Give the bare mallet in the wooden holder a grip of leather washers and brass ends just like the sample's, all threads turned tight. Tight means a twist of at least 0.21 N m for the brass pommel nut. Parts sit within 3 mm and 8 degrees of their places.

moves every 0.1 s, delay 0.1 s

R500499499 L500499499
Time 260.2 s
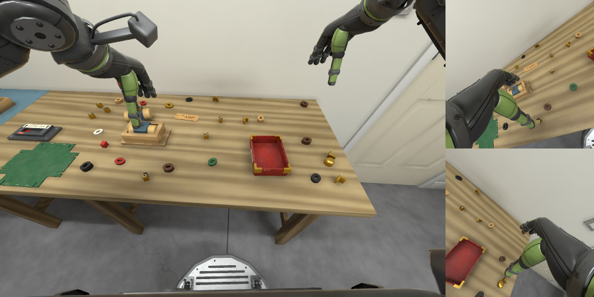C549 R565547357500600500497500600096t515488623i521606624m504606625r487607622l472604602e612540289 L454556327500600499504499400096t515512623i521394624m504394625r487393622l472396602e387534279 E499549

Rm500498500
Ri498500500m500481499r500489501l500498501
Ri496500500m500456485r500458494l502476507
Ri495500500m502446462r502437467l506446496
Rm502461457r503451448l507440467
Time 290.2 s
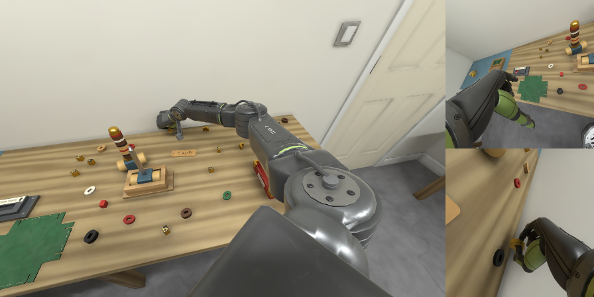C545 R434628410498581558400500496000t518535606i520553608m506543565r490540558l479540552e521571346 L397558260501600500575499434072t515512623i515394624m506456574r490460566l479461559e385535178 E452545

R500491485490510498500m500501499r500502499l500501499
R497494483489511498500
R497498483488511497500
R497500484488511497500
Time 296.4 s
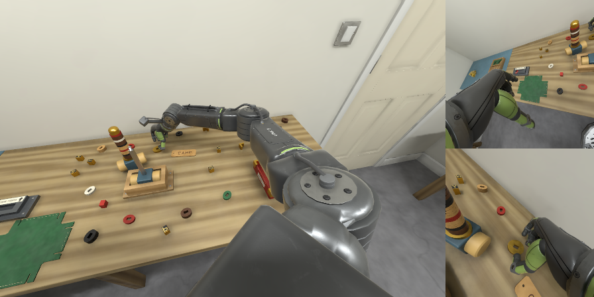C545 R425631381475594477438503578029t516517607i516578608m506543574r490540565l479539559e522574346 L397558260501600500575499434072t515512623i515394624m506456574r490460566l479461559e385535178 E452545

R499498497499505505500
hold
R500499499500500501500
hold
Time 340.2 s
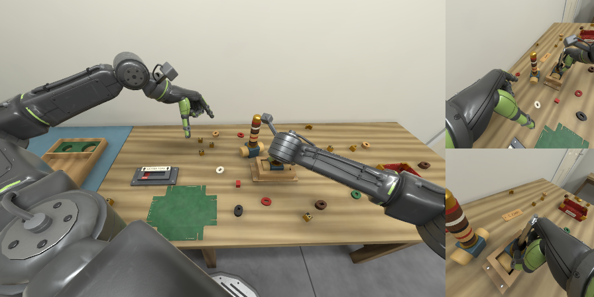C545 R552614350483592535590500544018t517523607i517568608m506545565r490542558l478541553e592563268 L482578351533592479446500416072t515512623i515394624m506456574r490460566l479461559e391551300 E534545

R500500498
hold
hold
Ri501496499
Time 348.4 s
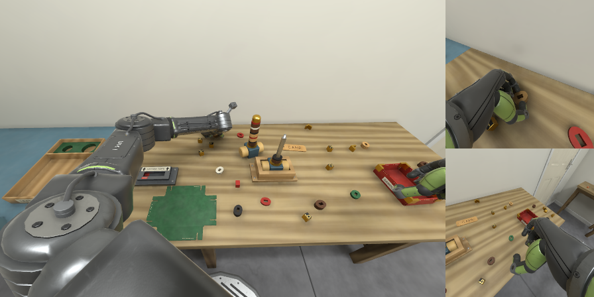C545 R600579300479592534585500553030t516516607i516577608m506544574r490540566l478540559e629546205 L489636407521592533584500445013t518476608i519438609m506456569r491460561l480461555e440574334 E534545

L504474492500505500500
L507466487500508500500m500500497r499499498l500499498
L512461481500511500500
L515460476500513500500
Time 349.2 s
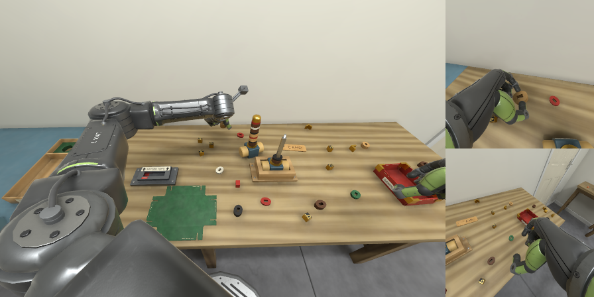C545 R600579300479592533585500553030t516516607i516577608m506544574r490540566l478540559e629546205 L501608391530592525562501422014t518475607i519438609m506455563r490459557l479459551e430563333 E534545

L524469466500515500500e500490501
L525471466500514500500e503492502
L526472466500514500500r499499499e509490504
L527474465499515500500
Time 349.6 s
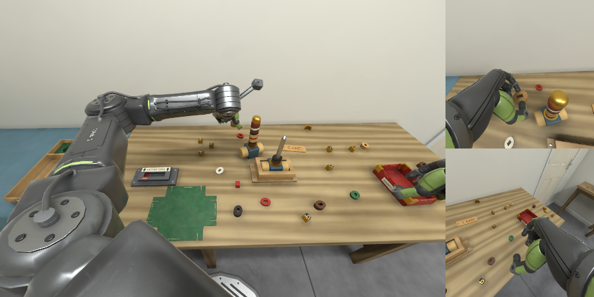C545 R600579300479592534585500553030t516516607i516577608m506544574r490540566l478540559e629546205 L512596376535592517544500410014t518475607i519438609m506455563r490458556l478459551e430560334 E534545

L528475464499515500500
L529477465500514499500
L531482466500514500500
L531486469500514500500
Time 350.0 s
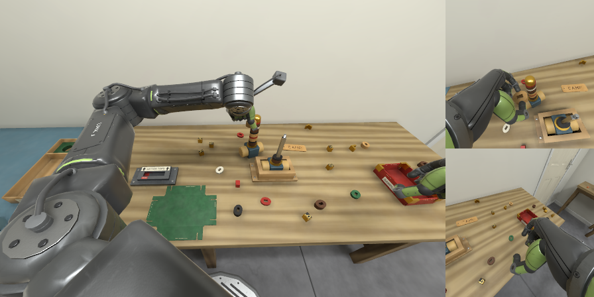C545 R600578300479592534585500553030t516516607i516577608m506544574r490540566l478540559e629546206 L525585361538592509523500403014t518475607i519438609m506455563r489458556l478458550e436555336 E534545

L530491474500512500500e521494505
L526496480500509500500
L520500486500506500500
L513503491500504499500
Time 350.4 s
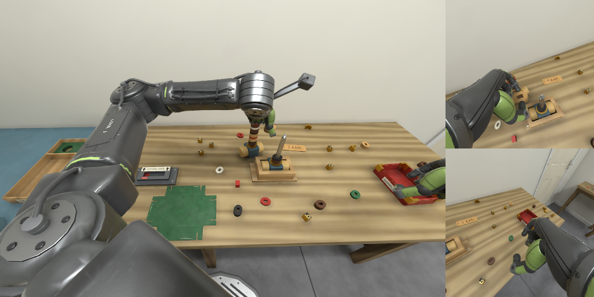C545 R600579300479592534585500553030t516516607i516577608m506544574r490540566l478540559e629546206 L538582351538592503507500400014t518475607i519438609m506455563r489458556l478458550e446553338 E534545

L507503496
L503501498
hold
hold
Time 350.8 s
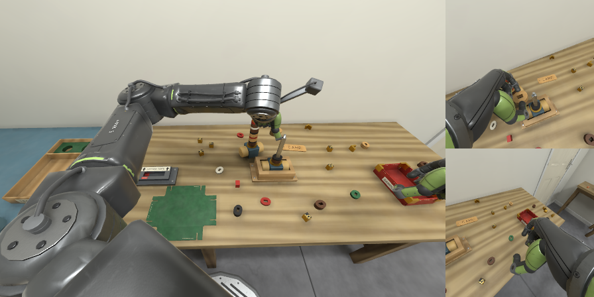C545 R600579300479592534585500553030t516516607i516577608m506544574r490540566l478540559e629546205 L541583349539592502504500400014t518475607i519438609m506455563r489458556l478458550e450554339 E534545

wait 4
L498500499
hold
hold
hold
L505498501
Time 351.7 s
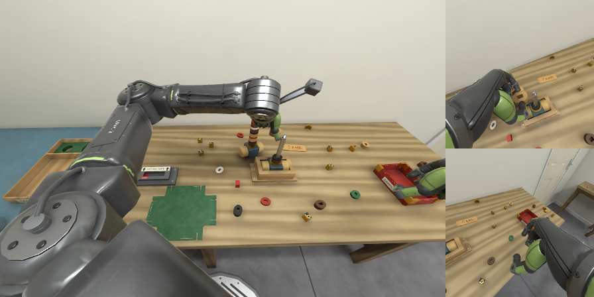C545 R600579300479592534585500553030t516516607i516577608m506544574r490540566l478540559e629546205 L541584349539592502504500400014t518475607i519438609m506455563r489458556l478458550e449554339 E534545

L511498502
L516499502500499500500
L517499503
L514500502501499500500
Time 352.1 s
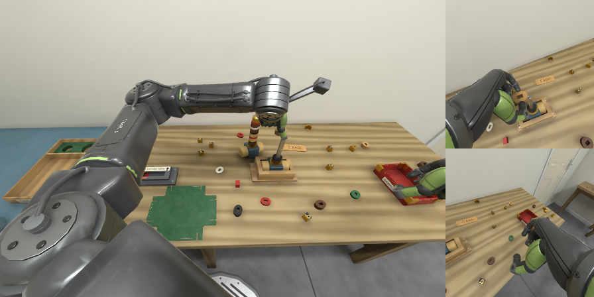C545 R600579300479592534585500553030t516516607i516577608m506544574r490540566l478540559e629546205 L546584350539592502505500400014t518475607i519438609m506455563r489458556l478458550e454554339 E534545

L509501501
L503504500
L500506500
L499508500
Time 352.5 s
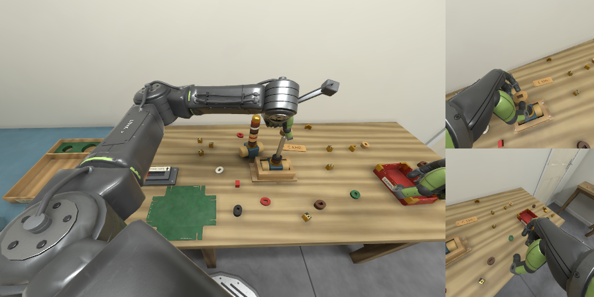C545 R600579300479592534585500553030t516516607i516577608m506544574r490540566l478540559e629546205 L550585351539592503506501400014t518475607i519438609m506455563r489458556l478458550e458555339 E534545

L498510500
L498514499e497503500
L499517499e497505500
L499522500
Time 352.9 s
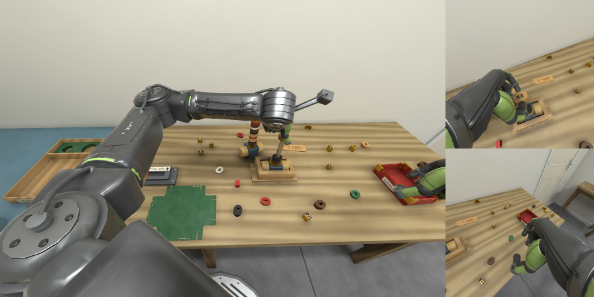C545 R600579300479592534585500553030t516516607i516577608m506544574r490540566l478540559e629546205 L550591351539592503506501400014t518475607i519438609m506455563r489458556l478458550e458557339 E534545

L499527500
L499530499
L499530499
L499526499
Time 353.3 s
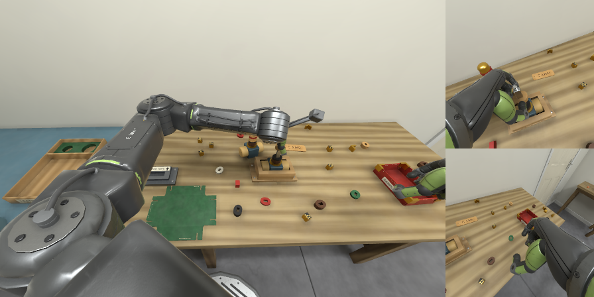C545 R600579300479592534585500553030t516516607i516577608m506544574r490540566l478540559e629546205 L550603351539592503506501400014t518475607i519438609m506455563r489458556l478458550e457563339 E534545

L499521499
L499514499e500505499
L499507499
hold
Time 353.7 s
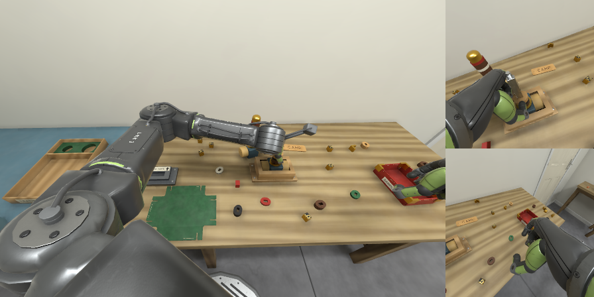C545 R600579300479592534585500553030t516516607i516577608m506544574r490540566l478540559e629546205 L550612351539592503506501400014t518475607i519438609m506455563r489458556l478458550e457568338 E534545

L499500500
hold
Lt498496496r500499500
Lt498497498i500508497
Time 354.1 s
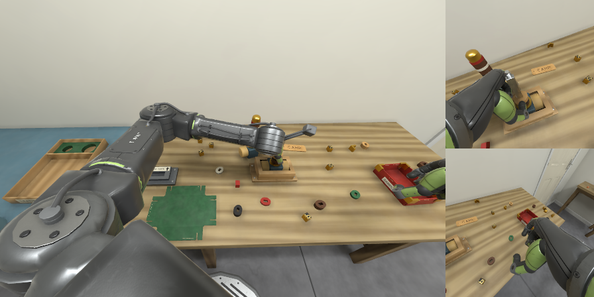C545 R600579300479592534585500553030t516516607i516577608m506544574r490540566l478540559e629546205 L550612351539592503506501400014t518475607i519438609m506455563r489457556l478458550e457568338 E534545

Lt499499499i500503499r500500499
L499498499t500501500i500499500r500501500
Lt500504501i500497500
Lt500506501i500495499
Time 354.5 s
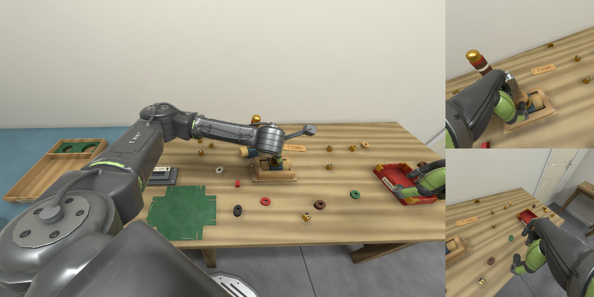C545 R600579300479592534585500553030t516516607i516577608m506544574r490540566l478540559e629546205 L550612351539592503506501400016t517477607i518436609m506455563r490458556l478458550e457568338 E534545

Lt497512503i499484498m500501505r500501504l501502502
Lt499506500i499487499m500502507l500502505
Lt499501498i498493499m500501507r500501507l500501504
Li499500500m500500506l500501505
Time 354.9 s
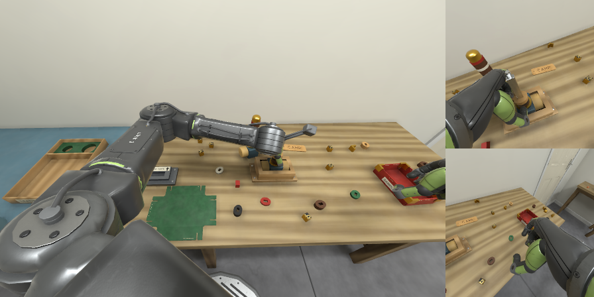C545 R600579300479592534585500553030t516516607i516577608m506544574r490540566l478540559e629546205 L550612351539592503506501400032t516486609i517422608m506457569r490459560l478461554e457568338 E534545

Lr500501504
Lt500499499m500499503r500500502l501500504
Lr500500502l501500502
hold
L498499500t500499500
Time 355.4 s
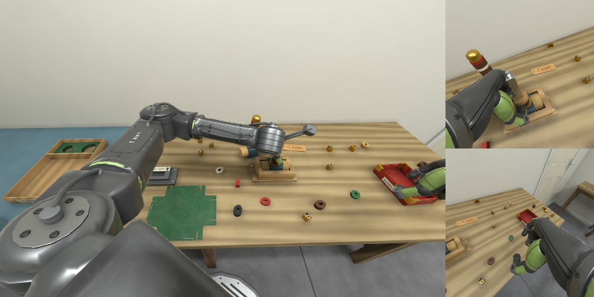C545 R600579300479592534585500553030t516516607i516577608m506544574r490540566l478540559e629546205 L550612351539592503506501400029t516484607i516423608m506456574r490460565l479461559e457568338 E534545

L492497499t500497500i500503499m500500499
L486494499t500498500i500502500m500501500
L482485499500501500500t501497499i501503499
L481475499500503500500t501500500i500500501m500500501
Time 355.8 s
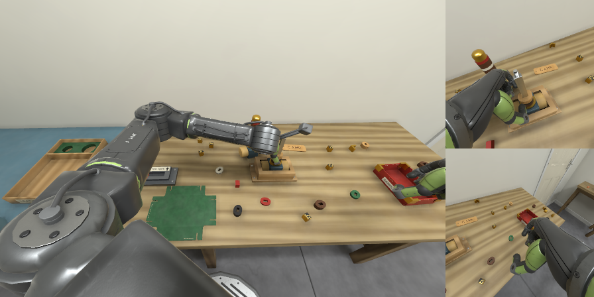C545 R600579300479592534585500553030t516516607i516577608m506544574r490540566l478540559e629546205 L546610351539592503506501400025t516481607i516425607m506457574r490460566l479461559e454567338 E534545

L482464501500505500500i500499500
L485456503499506500500e481477500
L486451505499507500500e482473499
L486450507500508500500
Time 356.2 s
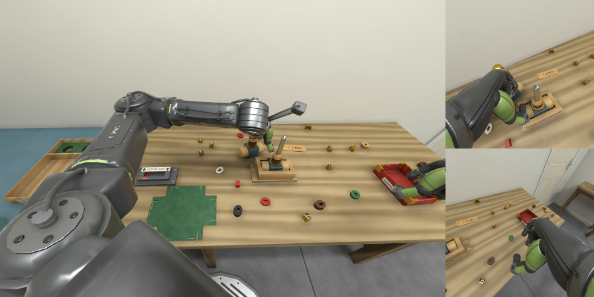C545 R600579300479592534585500553030t516516607i516577608m506544574r490540566l478540559e629546205 L539594352539592500498501400026t517481607i516424607m506456575r490460566l479461559e445561338 E534545

L485451512500508500500
L484454518500508500500
L483462526500508500500
L483473533500508500500
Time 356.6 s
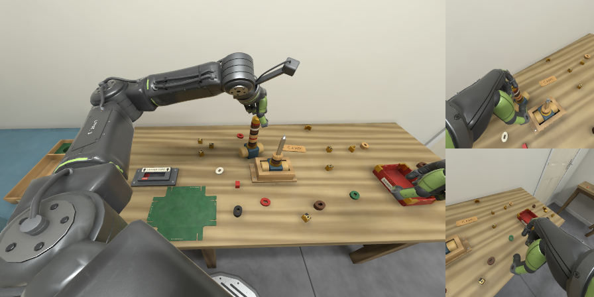C545 R600580300479592534585500553030t516516607i516577608m506544574r490540566l478540559e629546205 L532574358539592495486501401026t517481607i516424607m506456575r490460566l479461559e437552336 E534545

L484489538500508500500
L486504542500508500500
L488519541500507500500
L490530539501507500500
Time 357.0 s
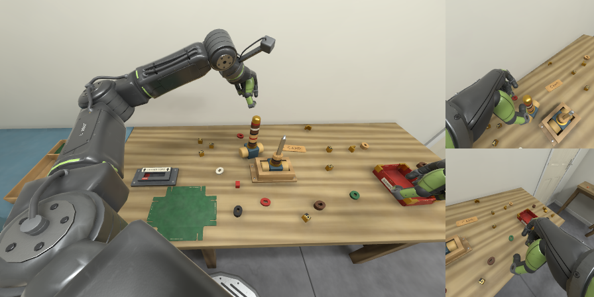C545 R601580300479592534585500553030t516516607i516577608m506544574r490540566l478540559e629546205 L526572375538592489474499404026t517481607i516424607m506456575r490460566l479461559e431552335 E534545

L493537535501508500500
L495540532501508500500
L496542529501508500500e507512502
L497544526501508500500e511514503
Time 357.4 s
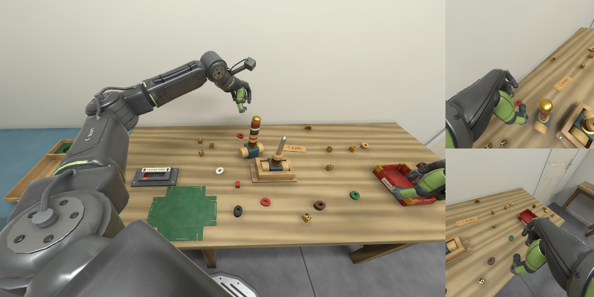C545 R600580300479592534585500553030t516516607i516577608m506544574r490540566l478540559e629546205 L523589390536592485462500407026t517481607i516424607m506456575r490460566l479461559e431558334 E534545

L497545523501508500500
L498546521500508500500
L499546519500507500500
L499545516501507501500
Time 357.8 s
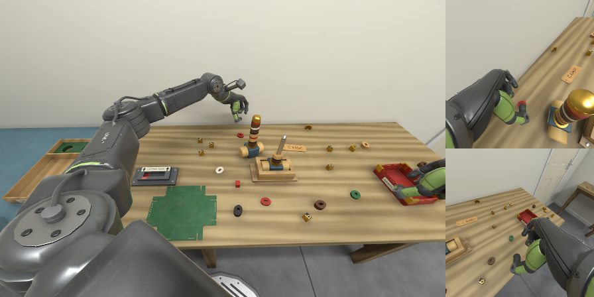C545 R600579300479592534585500553030t516516607i516577608m506544574r490540566l478540559e629546205 L521608401534592480451499413026t517481607i516424607m506456575r490460566l479461559e437565335 E534545

L499541511501506501500
L499536507501505500500
L499527504501503500500
L500519502501502500500
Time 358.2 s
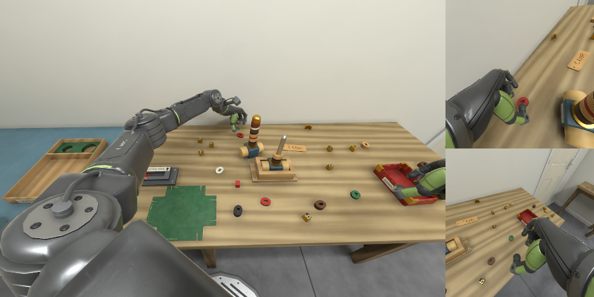C545 R600579300479592533585500553030t516516607i516577608m506544574r490540566l478540559e629546205 L521626405532592477443499418026t517481607i516424607m506456575r490460566l479461559e446574335 E534545

L500511501
L500506499
L500501499
hold
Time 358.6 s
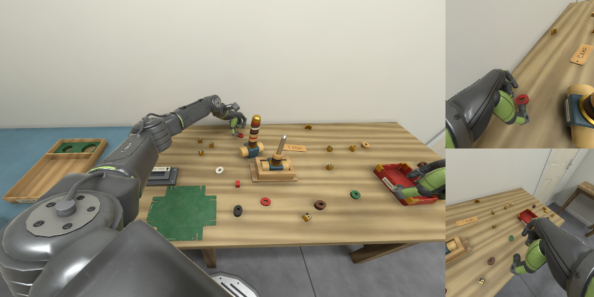C545 R600579300479592534585500553030t516516607i516577608m506544574r490540566l478540559e629546205 L521631406532592477442500418026t517481607i516424607m506456575r490460566l479461559e450577335 E534545

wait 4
L501498499
hold
hold
hold
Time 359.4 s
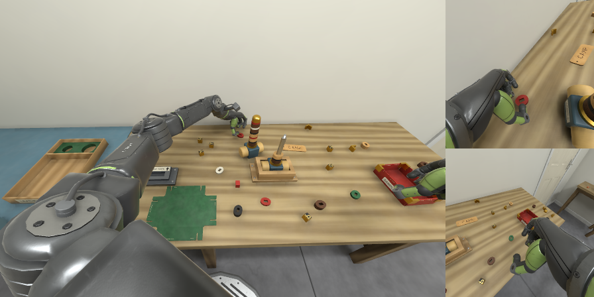C545 R600579300479592534585500553030t516516607i516577608m506544574r490540566l478540559e629546205 L521631406532592478442500418026t517481607i516424607m506456575r490460566l479461559e450577335 E534545

L499502498
L499506498
L500509499
L501510499500499500500
L500511498
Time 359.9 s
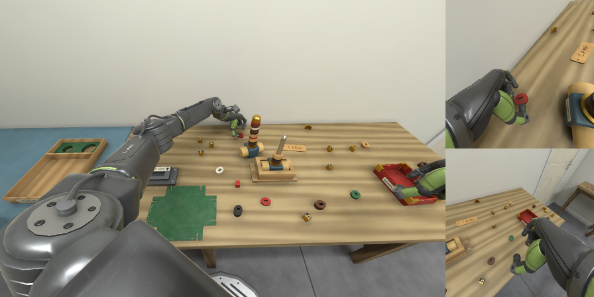C545 R600579300479592534585500553030t516516607i516577608m506544574r490540566l478540559e629546205 L521634406532592478442500418026t517481607i516424607m506456575r490460566l479461559e451578335 E534545

L499509498
L500506499
L500503499
L500501499
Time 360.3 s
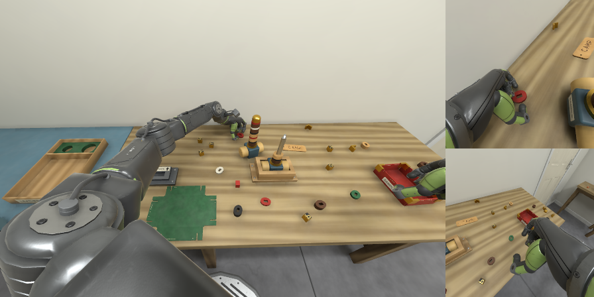C545 R600579300479592534585500553030t516516607i516577608m506544574r490540566l478540559e629546205 L521638406532592478443500418026t517481607i516424607m506456575r490460566l479461559e453580334 E534545

hold
hold
Lt500495500i500505500
hold
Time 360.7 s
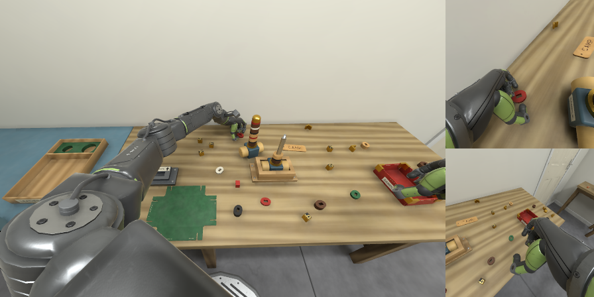C545 R600579300479592534585500553030t516516607i516577608m506544574r490540566l478540559e629546205 L521639406532592478443500418026t517481607i516424607m506456575r490460566l479461559e453580334 E534545

Li501505500
Li501505500
Li501505501
Lt500498500i500505501
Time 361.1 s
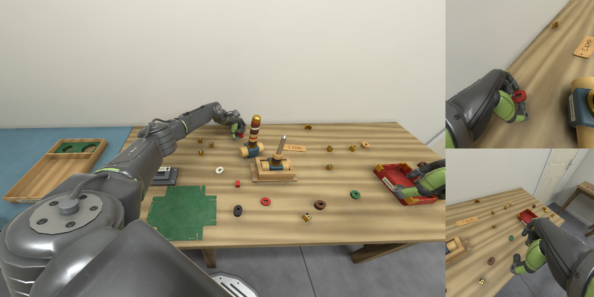C545 R600579300479592534585500553030t516516607i516577608m506544574r490540566l478540559e629546205 L521639406532592478443500418017t517477607i517432607m506456575r490460566l479461559e453580334 E534545

Lt500497500i500505500
Li500501500
Lt500498499i501503498m500500499
Lt500495498i501506497m500500497r500500497l500499498
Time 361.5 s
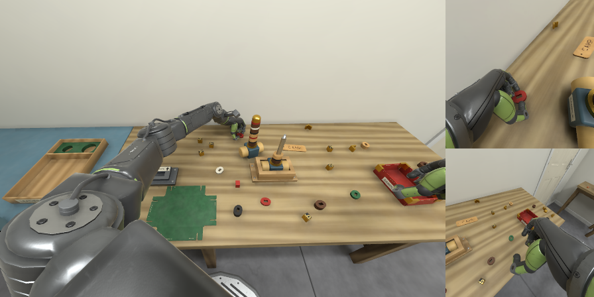C545 R600579300479592534585500553030t516516607i516577608m506544574r490540566l478540559e629546205 L521639406532592478443500418015t517475607i517434608m506456575r490460566l479461559e453580334 E534545

Lt500493497i501508496l501500497
Lm500500497r500500497l501500497
Lt500497499i501505498m500500497r500500497l501499498
L499493498t500500499i501504498m500500497l500500498
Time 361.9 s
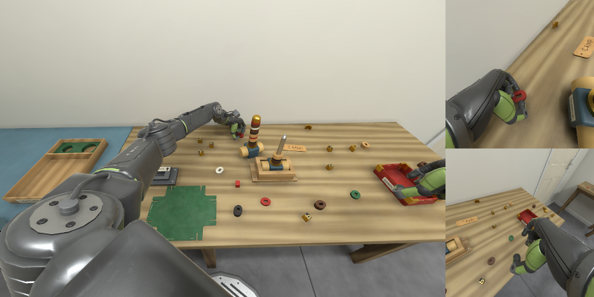C545 R600579300479592534585500553030t516516607i516577608m506544574r490540566l478540559e629546205 L521639406532592478443500418013t517474606i517435608m506456571r490460562l479461556e453580334 E534545

L500485498500499500500i501504499m500500497r500500497l500500498e493491503
L500474498500497500500m500500497l500500498e487485504
L500463497500496500500i500503499m500500497r500499498
L501454495500494500500t499498499l500499499
